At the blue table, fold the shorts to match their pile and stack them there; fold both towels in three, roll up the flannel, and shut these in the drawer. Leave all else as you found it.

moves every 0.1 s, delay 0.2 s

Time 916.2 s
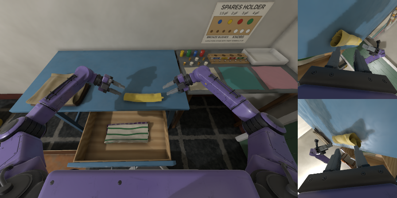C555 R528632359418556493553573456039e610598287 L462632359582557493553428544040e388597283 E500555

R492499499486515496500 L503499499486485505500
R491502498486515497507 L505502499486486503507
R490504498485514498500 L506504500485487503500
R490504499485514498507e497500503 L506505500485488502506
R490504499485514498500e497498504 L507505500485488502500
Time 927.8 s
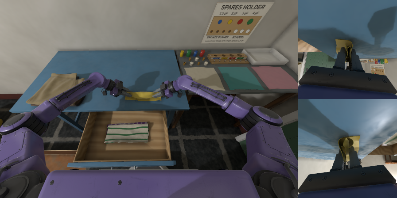C555 R510644361427567514497518402017e606595291 L473644362573568508505483598017e390595286 E500555

R500499500515499500497 L500498499515501500500e492506488
R500499500515499500500 L501498500515502500500
R500499500515497499500 L500499500515503500500
R500498499515495498500 L500499500515504501500
R500499500516494497500 L500500499516505502500
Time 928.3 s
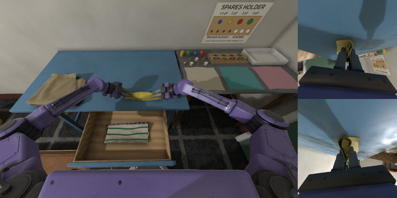C555 R510644361427563527500538408013e610596288 L473644362574564521507462592015e386596281 E500555

R501500500516493497500 L500500499516506502500
R500500500516493497503e503507493 L500499499516506502500
R500499499516493497500 L500499499516506502500
R500499499516494497497 L500499499516506502500
R500499500516493497500 L500500499516506502500
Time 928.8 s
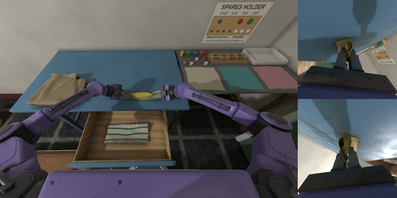C555 R510643361427559534509558419016e612597286 L473643362575559530514442580015e384597277 E500555

R500499500514492497500 L500499499514507502500
R500500500513491498496 L500499500513508502500
R500499500512491498508 L500499500512509502500e502509496
R500500500512491498500 L500500500512509502500
R500499500511490498500 L500500499512509502500
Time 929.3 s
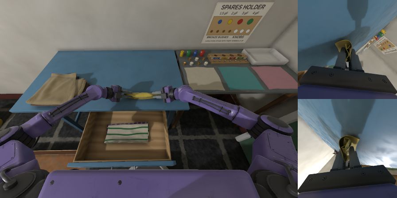C555 R510643360425554539520574436016e613599284 L473643361576554535523426563015e383599274 E500555

R500500500511490498500 L500500499511509502500
R500499500511490498500 L500499499511509502500
R500500500512490497500 L500499500511510502500
R500500499512490497500 L500499500512510502500
R500500499511491498500 L500500499511509502500
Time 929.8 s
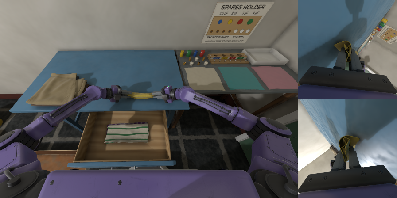C555 R510643361421550537530583453014e613601283 L473643361579551534533418546015e384602273 E500555

R500499500508494499500 L500500499508506501500
R500500500
hold
hold
hold
